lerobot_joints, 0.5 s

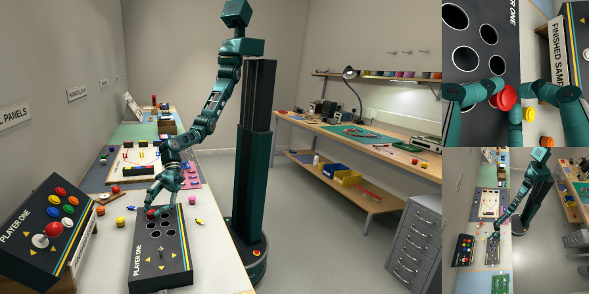R joints -34 41 48 38 -60 35, 619 425 86, 71 42 -57, 69 -60 41, 25, tips 0 -25 152, 10 6 147, -23 13 152. Torso joints 738. Base. Camera 743 1122 553, -46 -82 -33, -88 48 4
{"j1.pos": -33.9, "j2.pos": 40.9, "j3.pos": 47.7, "j4.pos": 37.7, "j5.pos": -60.3, "j6.pos": 35.5, "grip.pos": 17, "thumb_x.pos": 0.0, "thumb_y.pos": -24.7, "thumb_z.pos": 151.9, "index_x.pos": 10.2, "index_y.pos": 5.9, "index_z.pos": 146.5, "middle_x.pos": -22.9, "middle_y.pos": 13.2, "middle_z.pos": 151.9, "t1.pos": 738.3, "forward.pos": 0.0, "left.pos": 0.0, "turn_left.pos": 0.0}

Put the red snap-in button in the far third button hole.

{"j1.pos": -33.9, "j2.pos": 41.4, "j3.pos": 45.7, "j4.pos": 38.3, "j5.pos": -59.0, "j6.pos": 34.4, "grip.pos": 7, "thumb_x.pos": 0.0, "thumb_y.pos": -21.7, "thumb_z.pos": 150.9, "index_x.pos": 9.6, "index_y.pos": 6.0, "index_z.pos": 146.0, "middle_x.pos": -18.9, "middle_y.pos": 11.2, "middle_z.pos": 150.4, "t1.pos": 738.3, "forward.pos": 0.0, "left.pos": 0.0, "turn_left.pos": 0.0}
